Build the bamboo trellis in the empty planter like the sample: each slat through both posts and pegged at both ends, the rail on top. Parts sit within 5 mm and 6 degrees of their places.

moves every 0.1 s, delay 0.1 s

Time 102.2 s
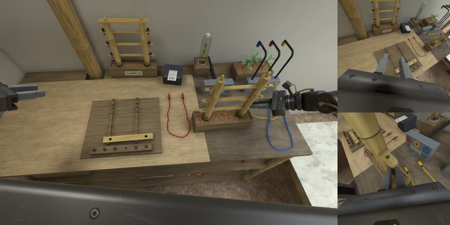C558 R599659362426559533541500591011e639577285 L395602335543562566584500446031e341551232 E505557

hold
hold
R501500500
R504499499
R509497496
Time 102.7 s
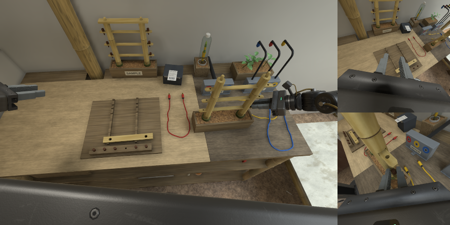C558 R599659362426559533541500591016e639577285 L395602335543562566584500446031e341551232 E505557

R511495489
R510494481
R507494475
R504494471
R502495475
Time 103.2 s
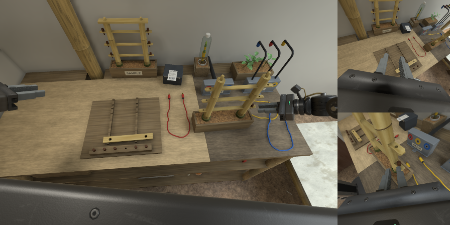C558 R604657354426559533541500591016e644574278 L395602335543562566584500446031e341551232 E505557

R502497481
R501498489
hold
hold
R499500500500499500511
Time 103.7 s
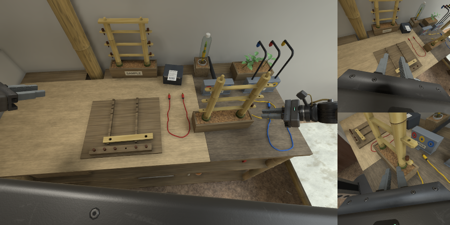C558 R604655347426559533541500591016e649571271 L395602335543562566584500446031e341551232 E505557

R492500496
R482499492500498500500e501495501
R469498486499497500500e502494499
R458498481499496499500
R451498477499495499500
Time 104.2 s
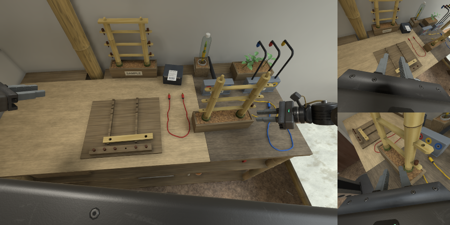C558 R595655343425559530538500593027e649570271 L395602335543562566584500446031e341551232 E505557

R448498476499494499500
R446500476499494500500
R446502476499493500500
R446503478499493500500
R447504479499493499500
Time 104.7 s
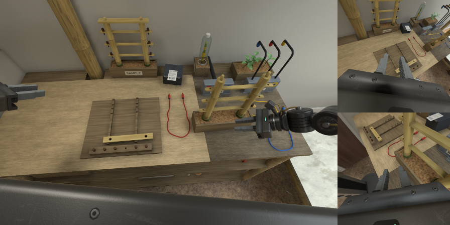C558 R568655331423560522528501596027e648571273 L395602335543562566584500446031e341551232 E505557

R446506481499493499500e483511524
R445507483499492500500
R445508487499492500500
R445510489500493500500
R445510492500493500500
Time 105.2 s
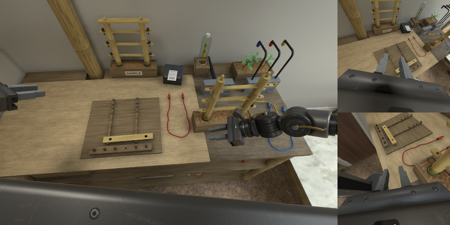C558 R540659322422561510515502599027e639578285 L395602335543562566584500446031e341551232 E505557

R444511495500493501500
R444511498501493501500e459519530
R444511498501494501500e457516529
R445510500501495500500e455516526
R445511501501495500500
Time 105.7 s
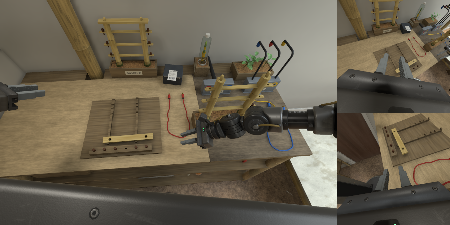C558 R511664320420560501503502600027e619588300 L395602335543562566584500446031e341551232 E505557

R444511502501495501500
R444511502501495501500
R445511503501496501500
R448512502501496501500
R459518501
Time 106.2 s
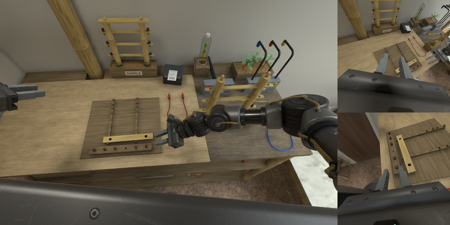C558 R482670321419559495494500600027e594597309 L395602335543562566584500446031e341551232 E505557

R471523501501498500500
R484522500
R492516500
R498509499
R500504500
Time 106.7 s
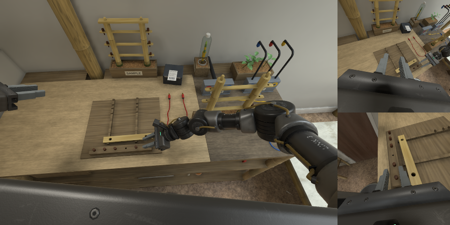C558 R471680321420559493491499600027e577604309 L395602335543562566584500446031e341551232 E505557

hold
hold
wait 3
R495504500
R489508499
R485510498
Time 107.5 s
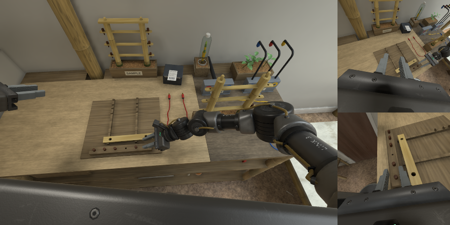C558 R470681321420559494492499600027e576605308 L395602335543562566584500446031e341551232 E505557

R485511498
R485511499
R486510499
R488509499
R490507499
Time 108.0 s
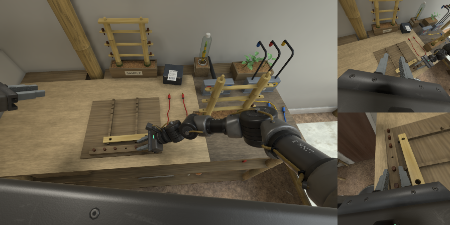C558 R463687321420559493491499600027e567609306 L395602335543562566584500446031e341551232 E505557

hold
R498501500
R500500500
R500500499499500501473
hold
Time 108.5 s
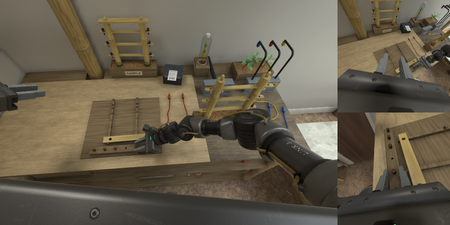C558 R460688320420559494492499600027e563610305 L395602335543562566584500446031e341551232 E505557

R500500500500500500500
hold
hold
hold
R501496500
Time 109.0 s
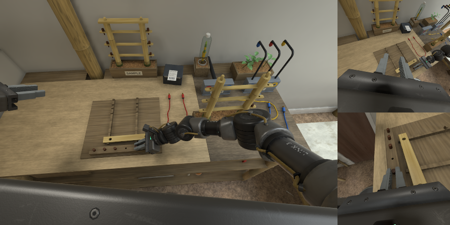C558 R460688320419559493491500600011e563610305 L395602335543562566584500446031e341551232 E505557

R501488500
R500481500
R500476500
R501476500
R501480500
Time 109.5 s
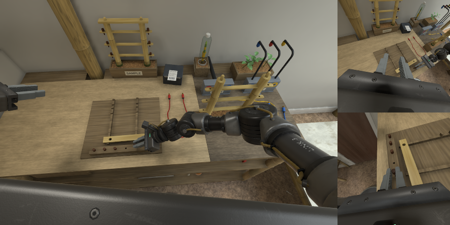C558 R460680320419559493492500600011e566607308 L395602335543562566584500446031e341551232 E505557

R500487500
R500495500
hold
hold
R509497501500501500500
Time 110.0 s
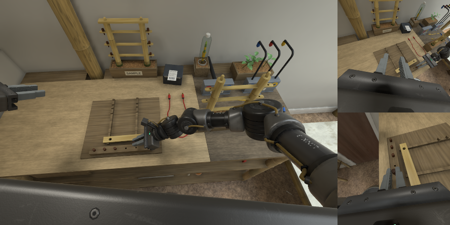C558 R460676320419559493492500600011e569604310 L395602335543562566584500446031e341551232 E505557

R520494503500502500500
R534490505500504500500
R544487506500505500500
R551485507500505500500
R554483508500505501500
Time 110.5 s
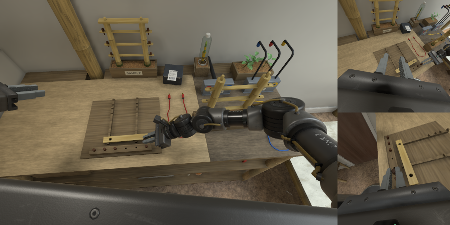C558 R475671322419559498498500600011e582601310 L395602335543562566584500446031e341551232 E505557

R554483508500505501500
R554483508499505500500e549480490
R555483509499505500500e547478488
R554484508500505500500e545479484
R555484508500505500500e544479481
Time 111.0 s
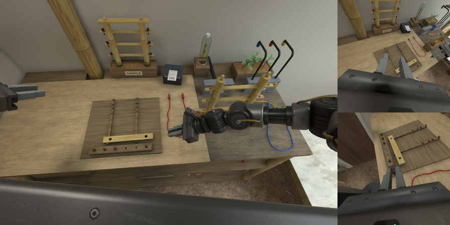C558 R503663327419559506507500600011e609592305 L395602335543562566584500446031e341551232 E505557

R554484508500505500500e542479479
R555483508500506500500e540479477
R555483508500506500500e538479474
R555483508500505500500e535478473
R554484508500505500500e532477473
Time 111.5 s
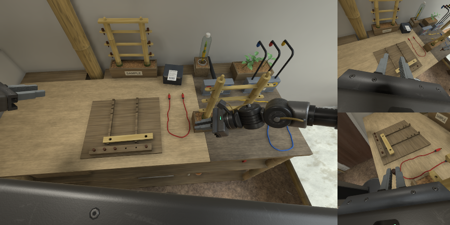C558 R531654331420559514517500598011e630581293 L395602335543562566584500446031e341551232 E505557

R555484509500506500500
R555484509500506501500
R555483508500505500500
R555483508500505500500
R554483509500505500500
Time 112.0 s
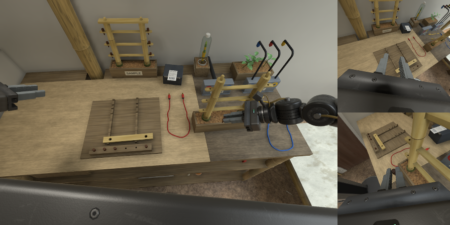C558 R560645336422559522527500596011e645570279 L395602335543562566584500446031e341551232 E505557

R554484508499506500500
R555484508500506500500
R554484508500505500500
R553484508500505500500
R550485510500505500500
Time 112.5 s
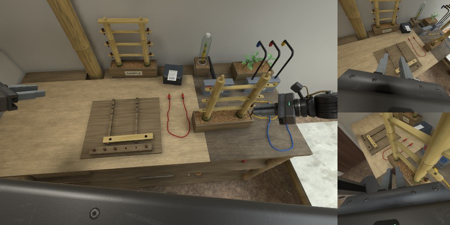C558 R588637340424558529536500593011e653563266 L395602335543562566584500446031e341551232 E505557

R536490519500504500500e500492503
R518495528500502500500
R505499527
R500501520
R499500510
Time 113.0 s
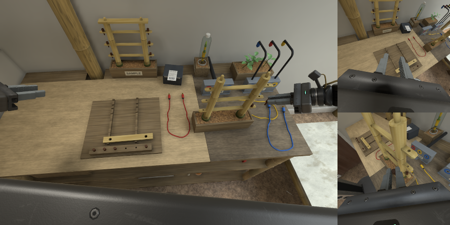C558 R601633350426558533540500591011e652560268 L395603335543562566584500446031e341551232 E505557

R499500503
hold
hold
R500500500
hold
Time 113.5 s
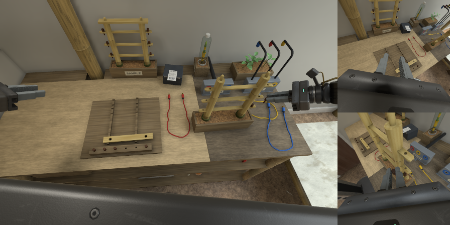C558 R600634352426558533541500591011e651561270 L395602335543562566584500446031e341551232 E505557

hold
hold
hold
R500500506
R499500514
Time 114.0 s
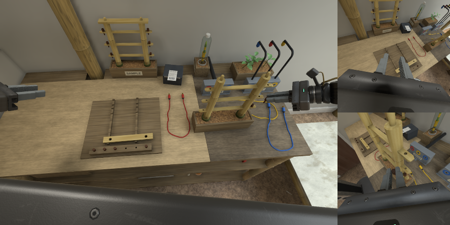C558 R601633352426558533541500591011e651561270 L395602335543562566584500446031e341551232 E505557

R498500519
R498500520
R498500516
R499501510500501499500
R500502506
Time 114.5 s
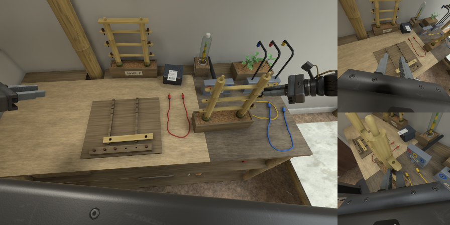C558 R600634361426559533540500591011e648562277 L395603335543562566584500446031e341551232 E505557

R500503503
R500506502
R500509501
R500511500
R500514499
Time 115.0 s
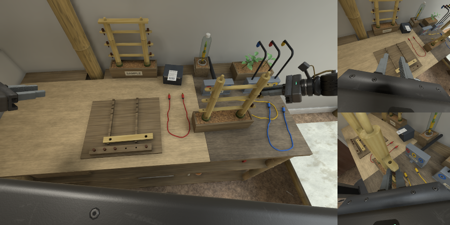C558 R600636363426559533541499591011e646563279 L395603335543562566584500446031e341551232 E505557

R501517499499500500500
R502519499
R502515499
R501510499
R500505499
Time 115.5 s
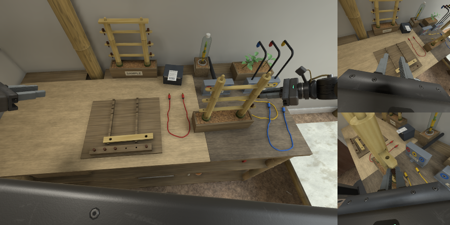C558 R600640363425557534541499591011e645566281 L395603335543562566584500446031e341551232 E505557

R500502499
hold
hold
hold
hold
R500506499
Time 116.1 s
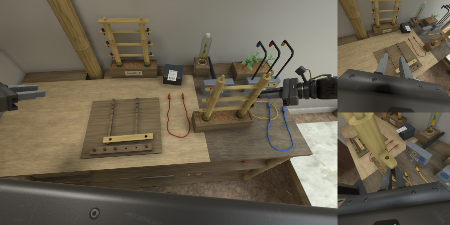C558 R600640362426558533541500591011e645566280 L395603335543562566584500446031e341551232 E505557

R500509499
R501509499
hold
R501504500
R501501499
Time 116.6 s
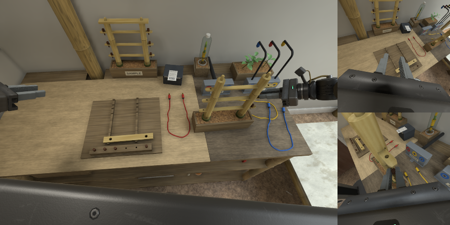C558 R600641363426558534541499591011e645567281 L396603335543562566584500446031e342551233 E505557

R500500499
hold
hold
hold
hold
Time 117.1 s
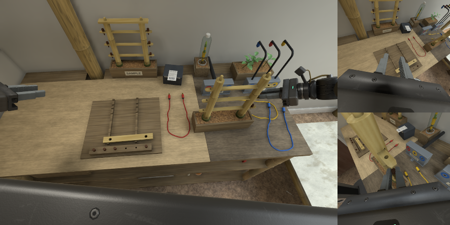C558 R600641362426559533541500591011e645566280 L395602335543562566584500446031e341551232 E505557

R501500500500500500510
R501500500500500500505
hold
hold
hold
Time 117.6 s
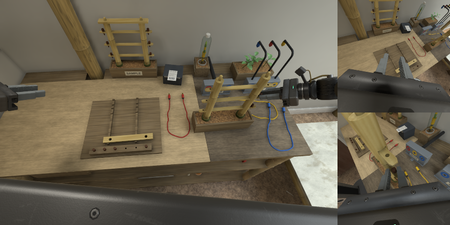C558 R600641362426559533541500591016e645566280 L395602335543562566584500446031e341551232 E505557

R505498498
R511496494
R513495485
R509494474500500500511
R505493465
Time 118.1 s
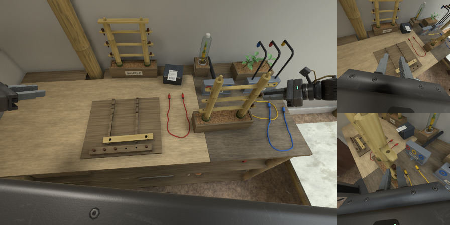C558 R603639359426559533541500591016e647564277 L395603335543562566584500446031e341551232 E505557

R502492461
R488495463500498499500
R470498468499495499500
R456501473498493498500
R451503475498493498500
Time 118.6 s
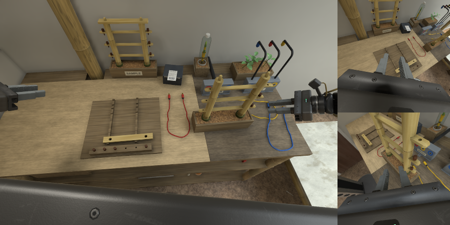C558 R599637342426560531538500592027e654561263 L395602335543562566584500446031e341551233 E505557

R448505475499493498500e498501506
R448507475499493499500e495504513
R449510477499492499500e492507518
R449513478499492499500e490509521
R449516481500492499500
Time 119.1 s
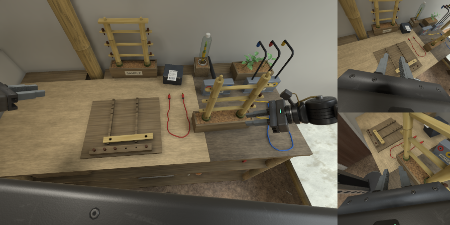C558 R573640329425563520527501596027e653562267 L395602335543562566584500446031e341551232 E505557

R449517484500492499500
R448520486500492500500
R449520489500492500500
R448521492500493501500
R449521496500493501500
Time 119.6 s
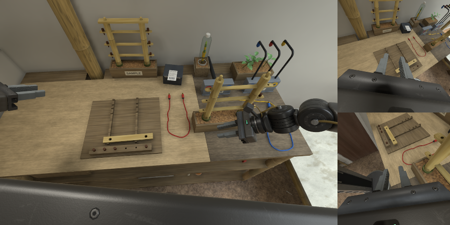C558 R546649320423564509512501599027e643572282 L395602335543562566584500446031e341551232 E505557

R448522499500494501500
R448521501500494501500e460523532
R448520502501495502500e458522529
R448520503501495502500e457523525
R448519503501496501500
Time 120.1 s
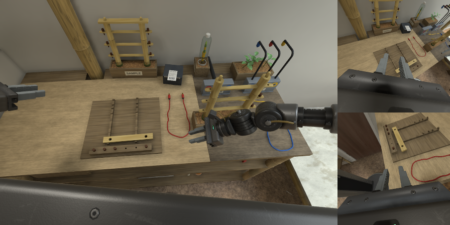C558 R519660320421562500501501600027e624585298 L395602335543562566584500446031e341551232 E505557

R448519504500496501500
R449518505500496502500
R450518504501496502500
R459521503
R472525501500499500500
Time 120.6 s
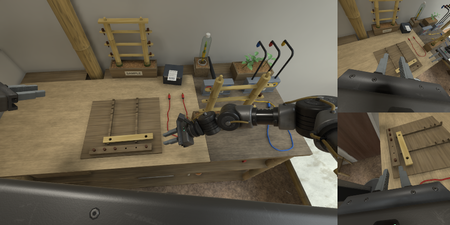C558 R492670322420559494493500600027e599596307 L395602335543562566584500446031e341551232 E505557

R484524501
R491518500
R497511500
hold
R500500500
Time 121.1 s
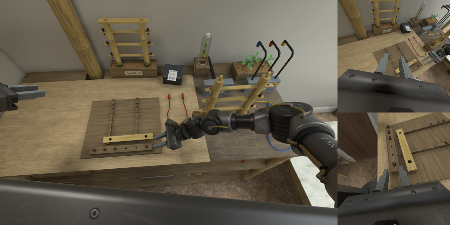C558 R483681322420559493492500600027e587603307 L395602335543562566584500446031e341551232 E505557

hold
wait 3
R495504499
R489508499
R485511499
R485511499
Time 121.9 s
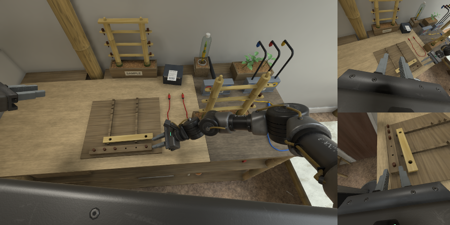C558 R481682322420559493492500600027e585605307 L395602335543562566584500446031e341551232 E505557

R485511498
R486510499
R488509499
R491507499
R495504499
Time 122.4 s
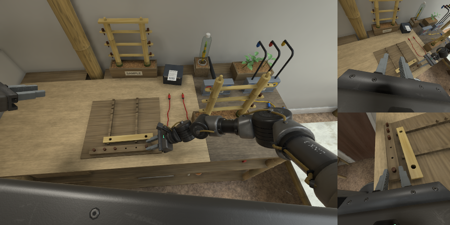C558 R474688321420559493492500600027e576609305 L395602335543562566584500446031e341551232 E505557

hold
R500500500
R500500500500500501472
hold
hold
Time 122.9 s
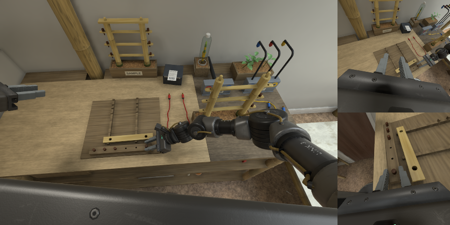C558 R472689321419559494492500600027e575609305 L395602335543562566584500446031e341551232 E505557

hold
hold
hold
R501499500
R501492500
R500484500
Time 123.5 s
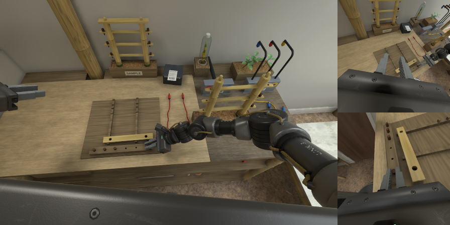C558 R472688321419558494492500600011e575609305 L395602335543562566584500446031e341551232 E505557

R500478500
R500475500
R501478500
R500484500
R500491499
